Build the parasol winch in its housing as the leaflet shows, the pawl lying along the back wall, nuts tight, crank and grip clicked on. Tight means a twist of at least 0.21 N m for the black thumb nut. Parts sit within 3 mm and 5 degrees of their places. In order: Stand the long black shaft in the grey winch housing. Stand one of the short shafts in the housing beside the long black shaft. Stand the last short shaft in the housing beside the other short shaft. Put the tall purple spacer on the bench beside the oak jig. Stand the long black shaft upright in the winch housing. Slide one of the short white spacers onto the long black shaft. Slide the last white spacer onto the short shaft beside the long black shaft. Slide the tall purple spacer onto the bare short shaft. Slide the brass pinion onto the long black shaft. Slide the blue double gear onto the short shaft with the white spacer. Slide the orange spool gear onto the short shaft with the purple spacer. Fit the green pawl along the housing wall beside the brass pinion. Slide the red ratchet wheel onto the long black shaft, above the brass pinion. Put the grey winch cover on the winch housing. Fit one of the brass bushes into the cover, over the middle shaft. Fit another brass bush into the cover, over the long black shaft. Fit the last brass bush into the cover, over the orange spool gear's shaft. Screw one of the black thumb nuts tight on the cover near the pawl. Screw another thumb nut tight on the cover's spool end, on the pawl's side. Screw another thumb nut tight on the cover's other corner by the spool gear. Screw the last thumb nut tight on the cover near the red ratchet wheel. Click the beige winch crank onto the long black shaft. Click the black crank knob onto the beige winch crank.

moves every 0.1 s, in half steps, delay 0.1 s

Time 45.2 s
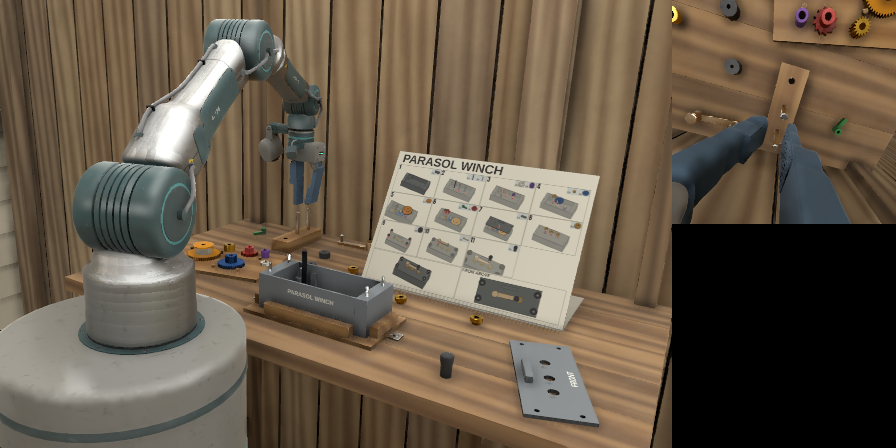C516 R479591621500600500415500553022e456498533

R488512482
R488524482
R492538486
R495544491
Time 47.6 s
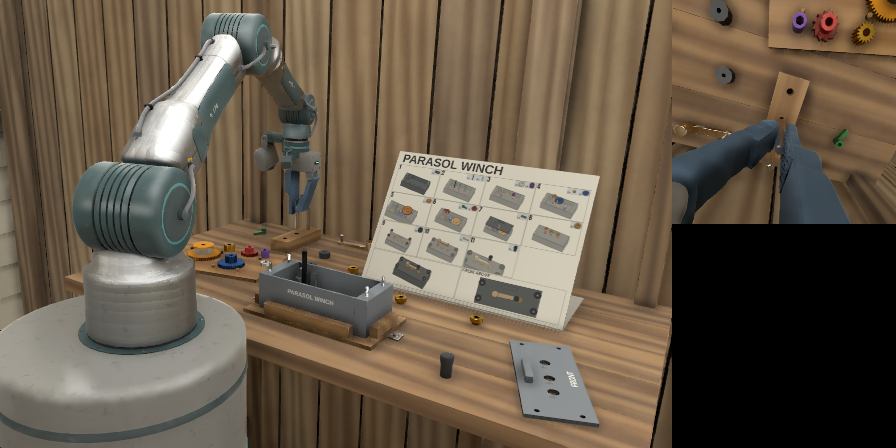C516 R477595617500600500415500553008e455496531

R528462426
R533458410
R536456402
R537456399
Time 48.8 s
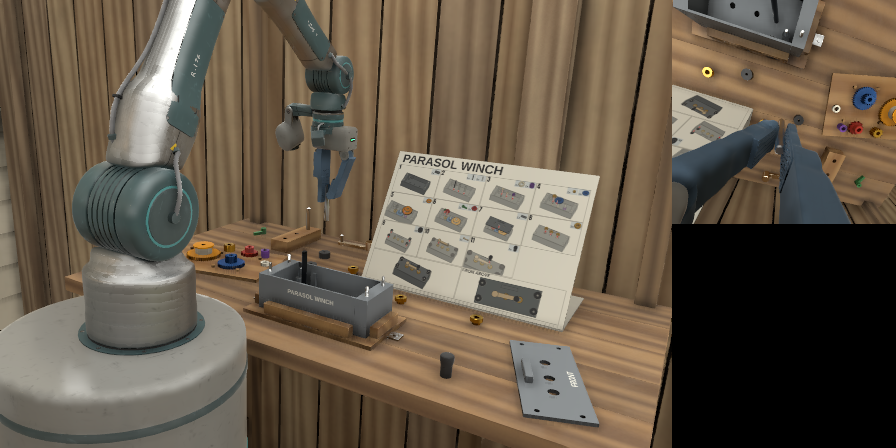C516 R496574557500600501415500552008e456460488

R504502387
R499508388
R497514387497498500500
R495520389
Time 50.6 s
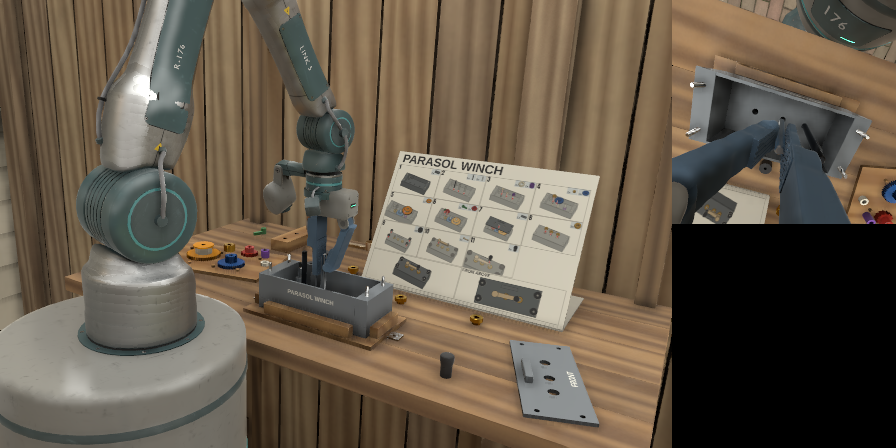C516 R496595509500600500414500551008e455454469

hold
hold
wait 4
R496506498
R496514498
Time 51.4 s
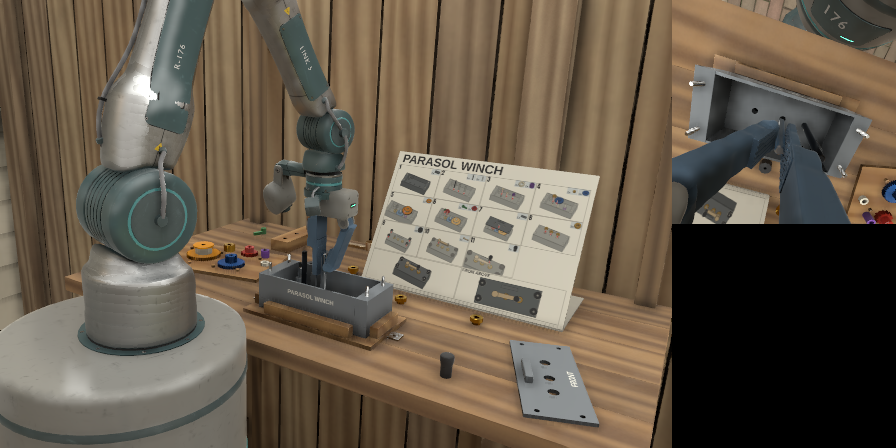C516 R496595509500600500414500551008e455454469

R497516500
R500512500
R499510498
R497508497
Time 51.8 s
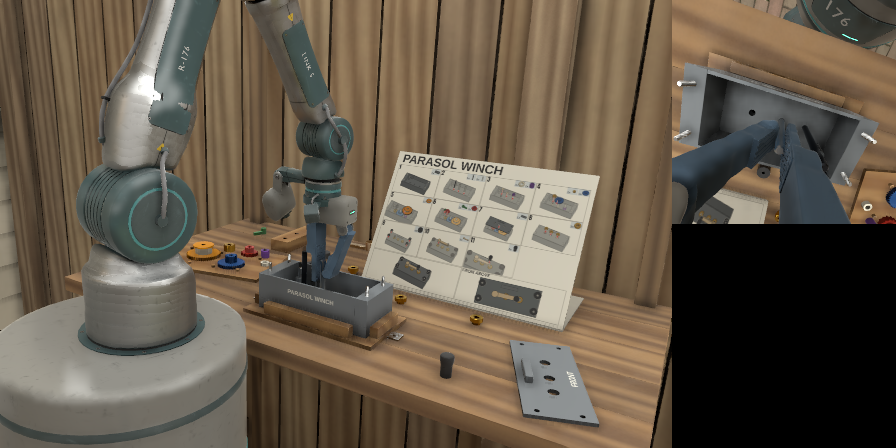C516 R496599509500600500414500551008e457455472

R499504498
R499500498
hold
hold
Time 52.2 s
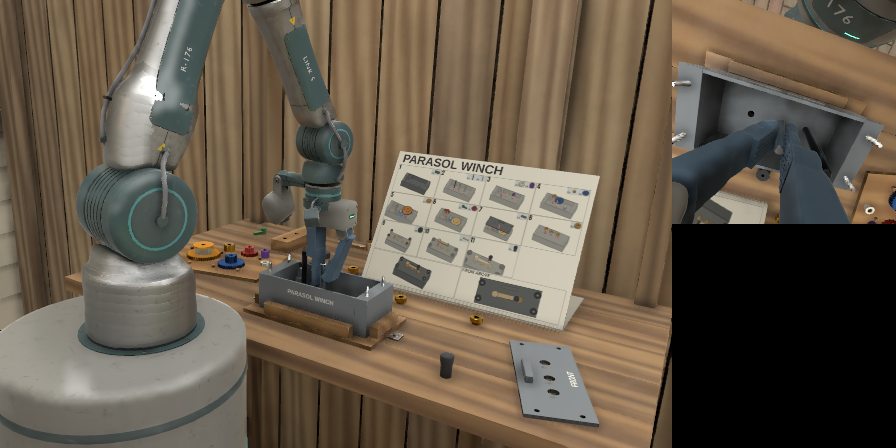C516 R495600509500600500414500551008e458456473

hold
hold
R497498497
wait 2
R497506497
R497512497
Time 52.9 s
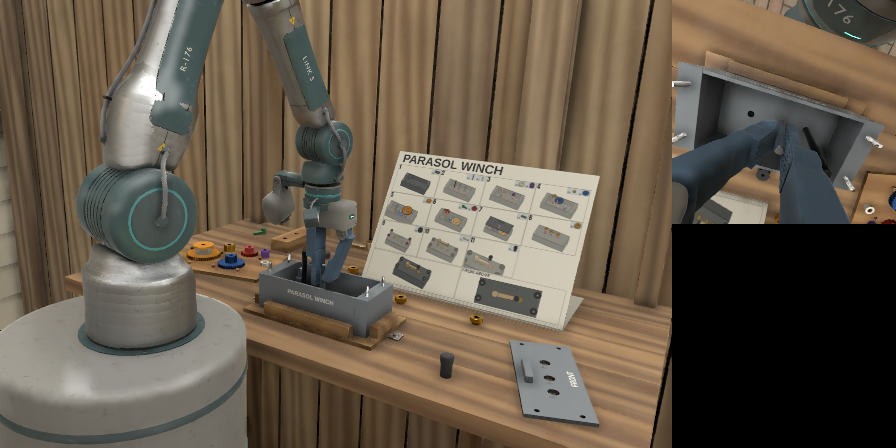C516 R495600509500600500414500551008e458456473

R497512497
R497510497501500502510
hold
hold
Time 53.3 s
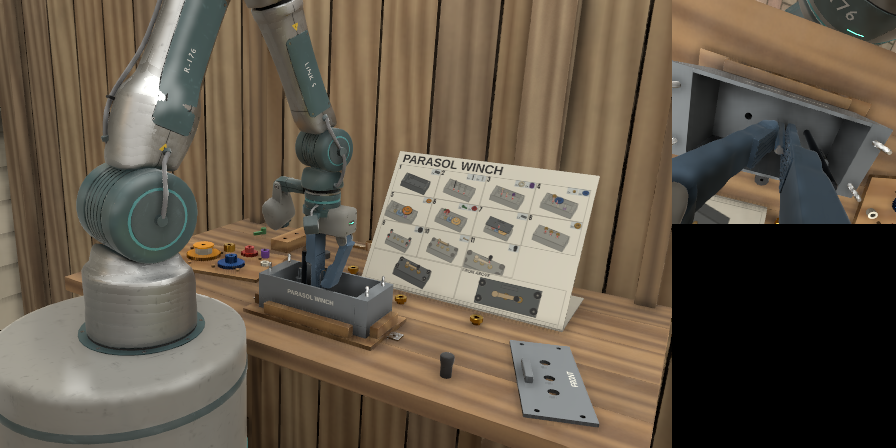C516 R495603509500600501414499551011e460457474

hold
hold
hold
R497482500
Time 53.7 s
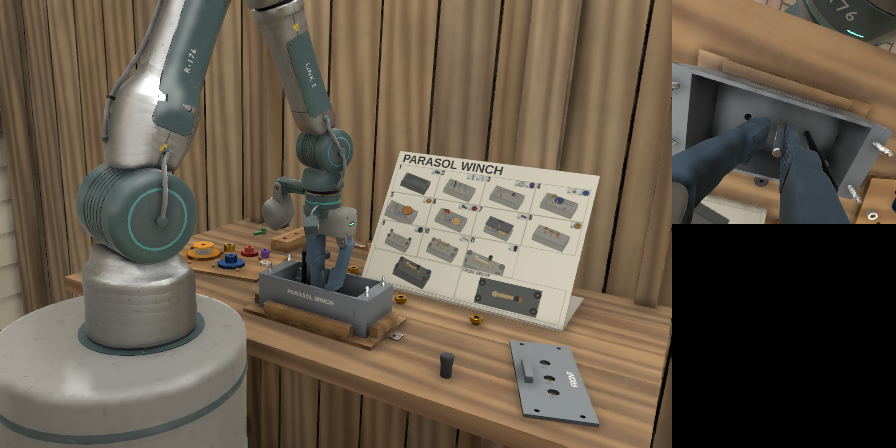C516 R495603509500600501414499551018e460457474

R496462501
R496436501
R497416505
R496416524
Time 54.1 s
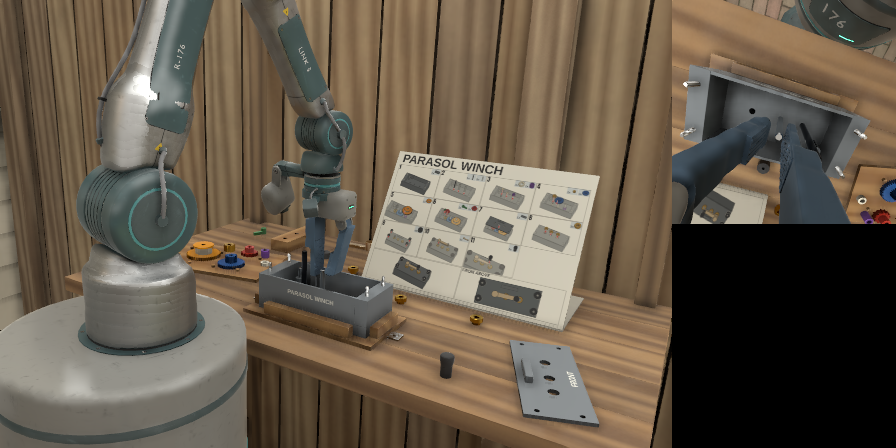C516 R495593509500600501414499551018e455454469

R496432547498500501504
R495464576
R494492597
R491506607500500500500
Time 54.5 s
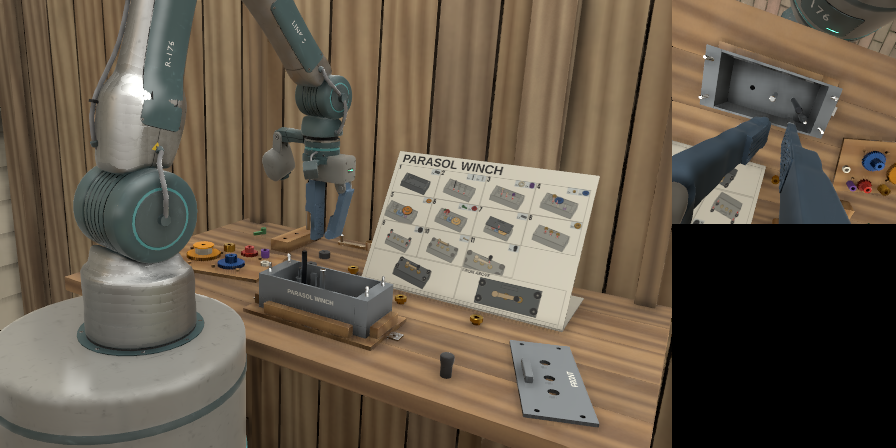C516 R494582522500600500414500551018e449453466

R491508607
R488510607
R490510608
R492510609
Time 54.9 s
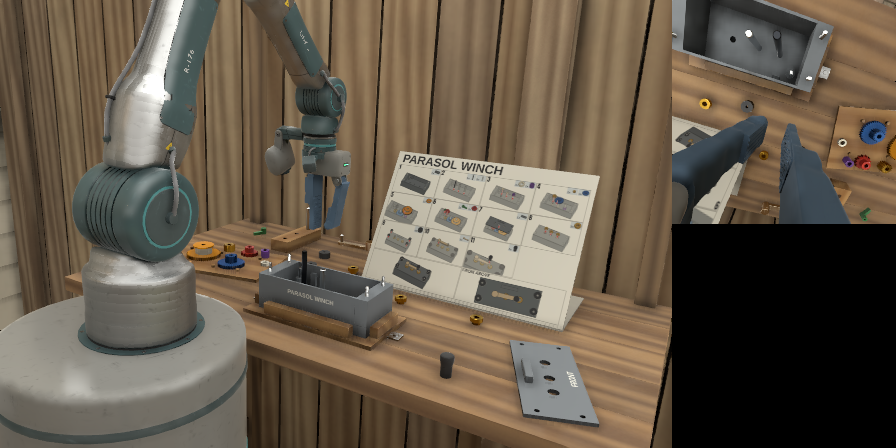C516 R492584545500600499414500551022e454457481

R491510607
R490508608
R488508607
R490508606
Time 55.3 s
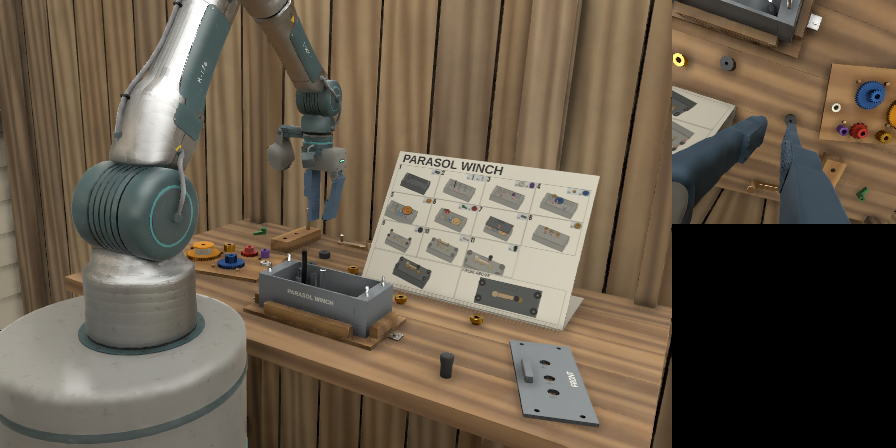C516 R491586569500600499414500551022e457465497

R491508607
R491508607
R490508606
R490506606
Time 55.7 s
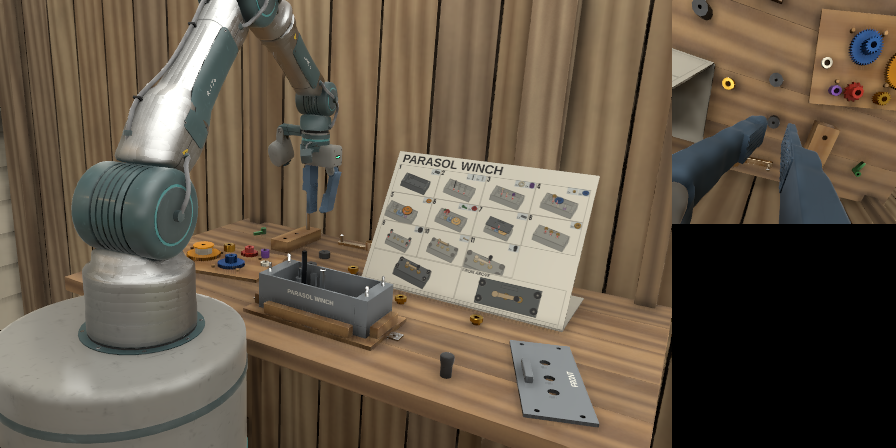C516 R489588592500600499414500551022e458476512

R490506606
R490506606
R489506604
R491506594
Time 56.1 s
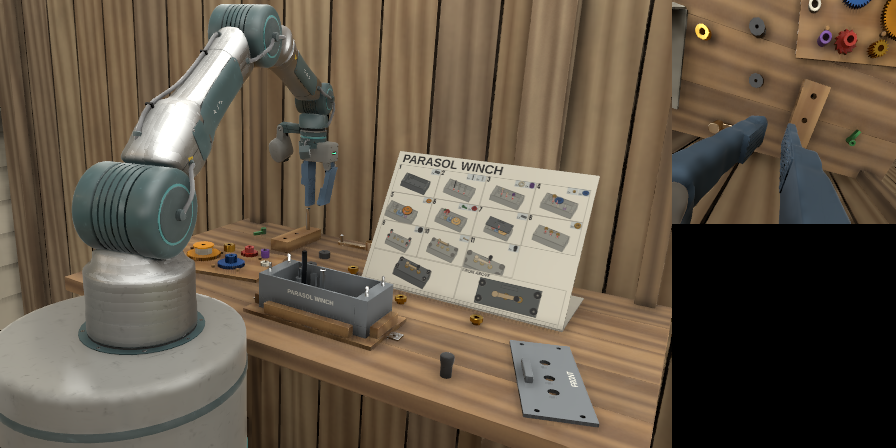C516 R486590615500600499414500551022e459492527

R493506577
R494502553
R497500531
R500498513
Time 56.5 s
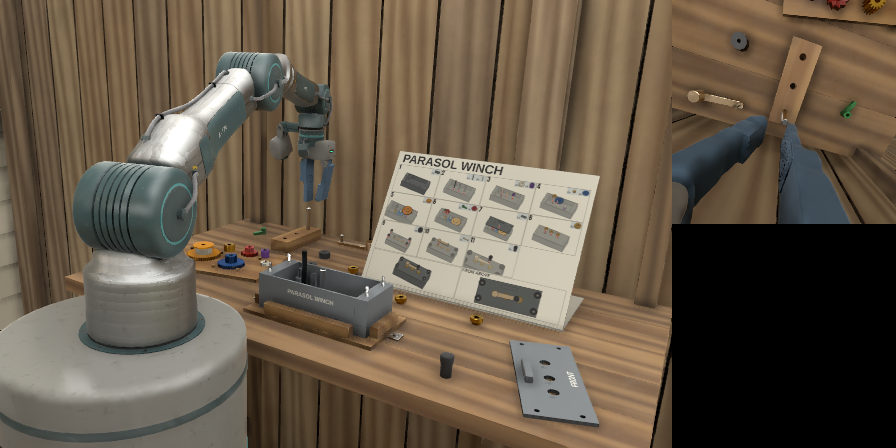C516 R485591631500600499414500551022e459512539

hold
hold
hold
hold
hold
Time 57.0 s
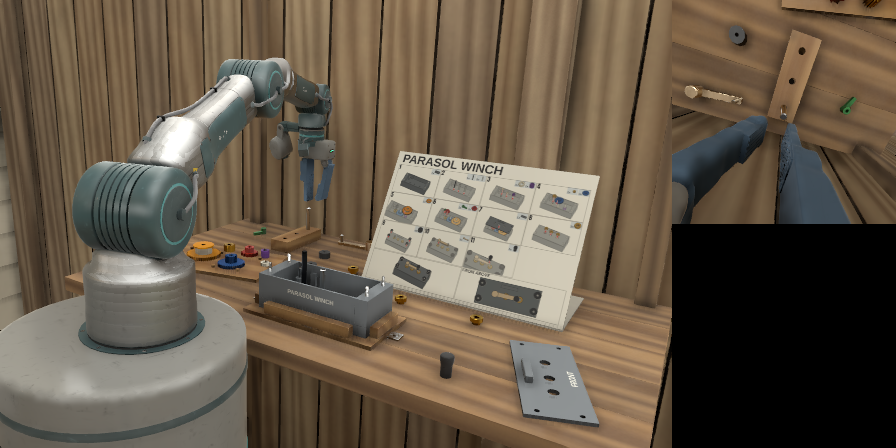C516 R485591632500600500414500551022e459515541

R501496494
hold
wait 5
R494504487
R488512479
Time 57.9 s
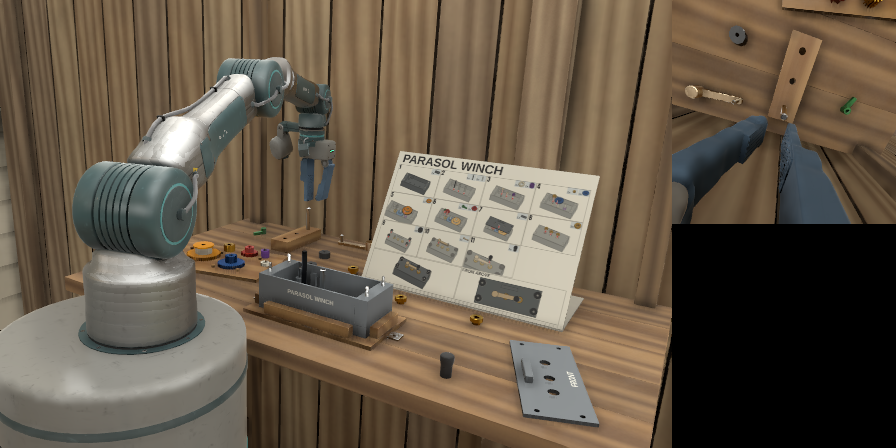C516 R485591632500600500414500551022e459515540

R488524479
R490538485
R495544491
R498540494
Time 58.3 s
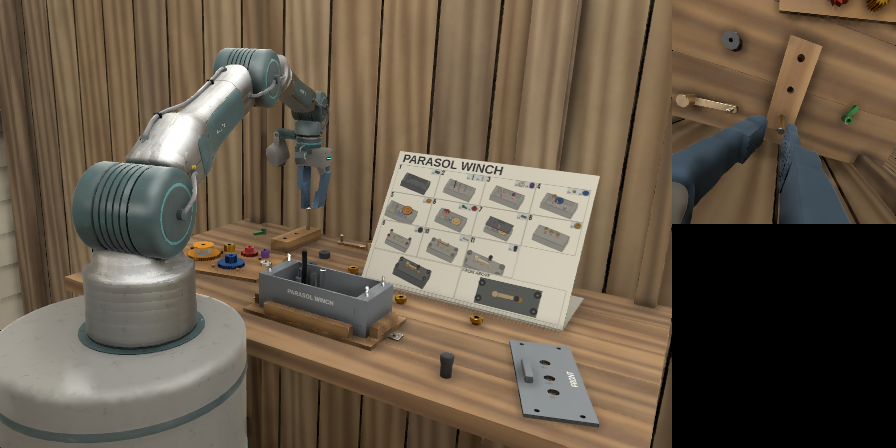C516 R483597629500600500414500551022e458510539

R499530496
R500520497
hold
R499500496
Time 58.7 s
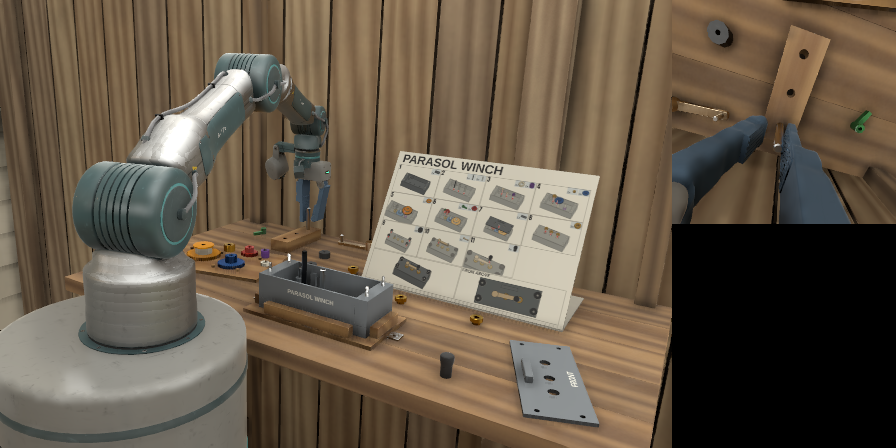C516 R483605628500600500414500551022e459513540

R499496496500502500478
hold
hold
hold
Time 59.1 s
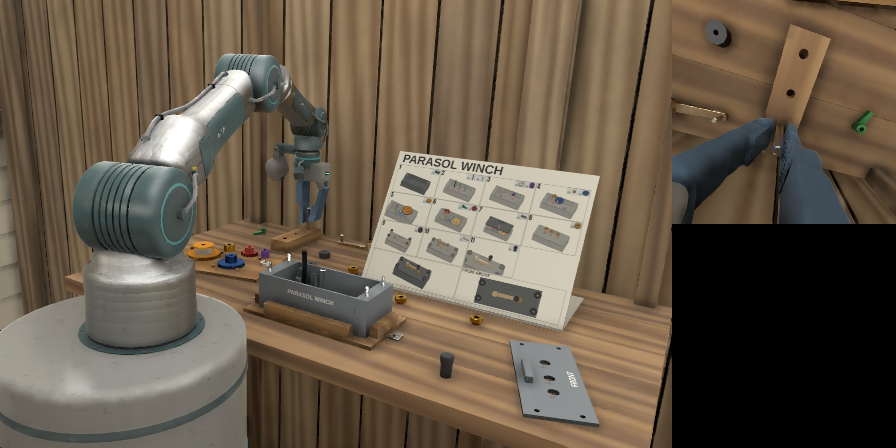C516 R483605628500600500414500552009e459513540

hold
hold
R500484497
R500468497
R500454497
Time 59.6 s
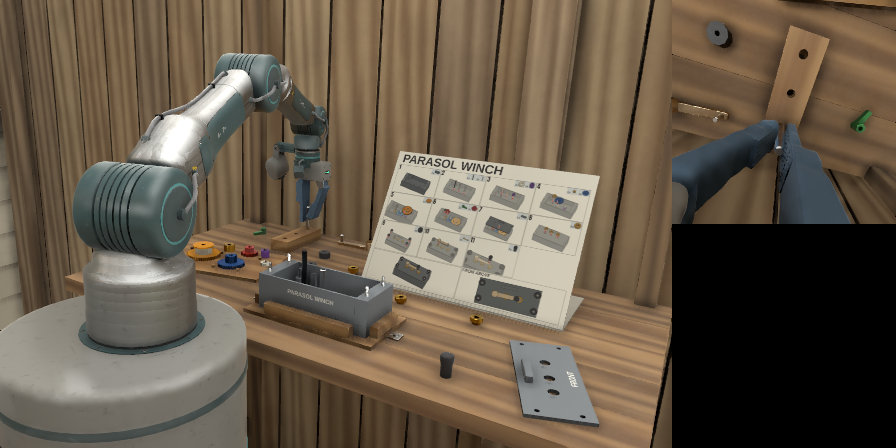C516 R483603628500600500414500552008e458513540

R499450493
R504460476
R506474454
R512480426
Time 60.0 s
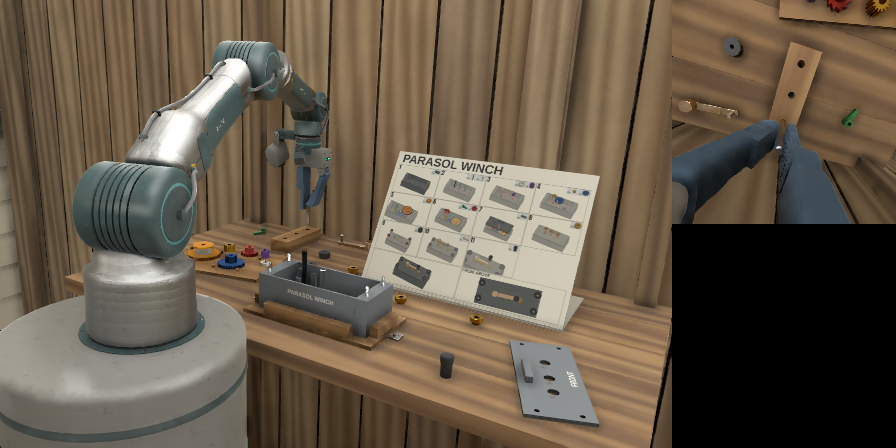C516 R483595625500600500414500552008e458507537

R518480404
R520480391
R519482390
R519484393
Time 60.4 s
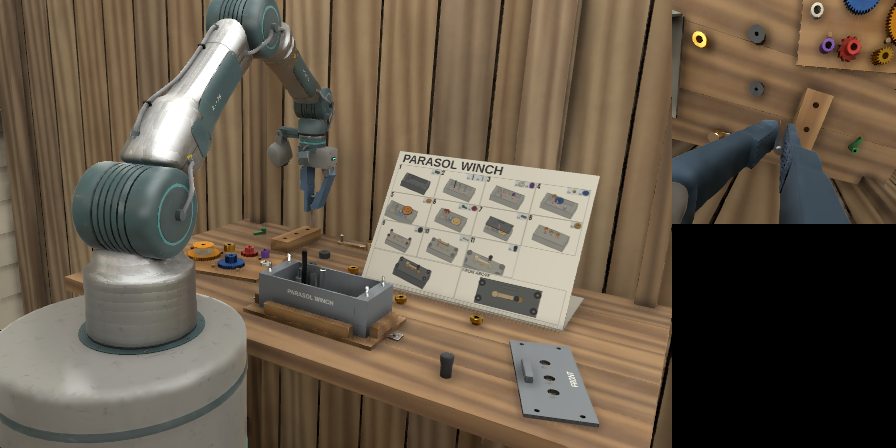C516 R487592605500600501414500552008e459488524

R519484393
R520482391
R519482390
R519482390
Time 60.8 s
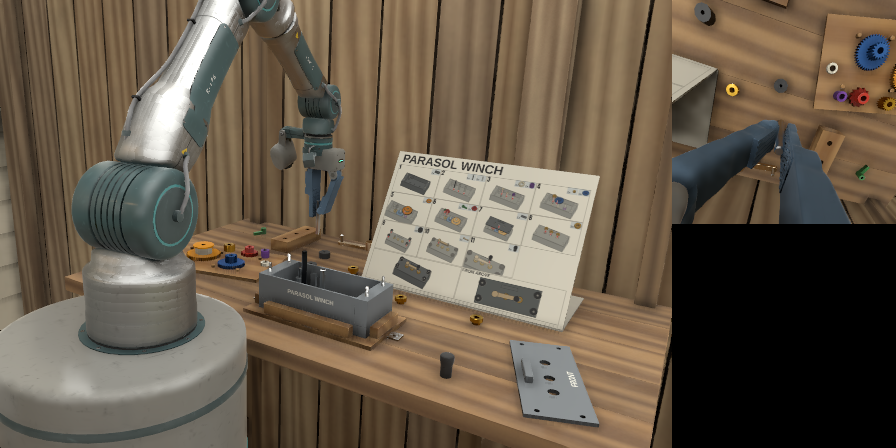C516 R491589582500600501414499552008e459474509

R520482391
R522482393
R520482391
R520480391
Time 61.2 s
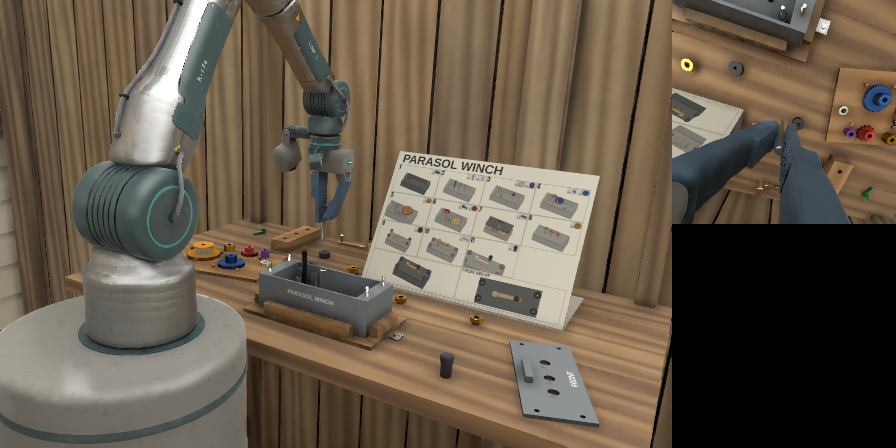C516 R495586559500600501414499552008e458464494

R520480391
R522482393
R522482393
R522486393
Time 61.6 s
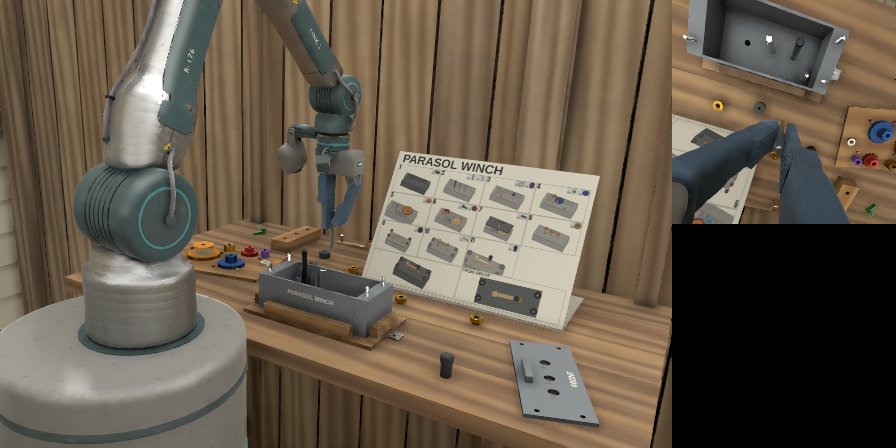C516 R500582536499600501414499552008e456457479

R520496391
R520518397
R519536405
R515550423
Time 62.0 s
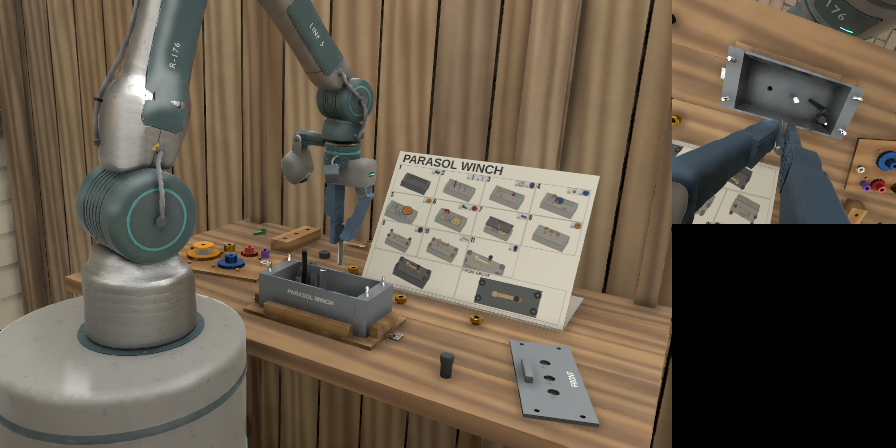C516 R504584514499600501414499552008e453454467

R512554442
R508544462
R504528479
R501512492
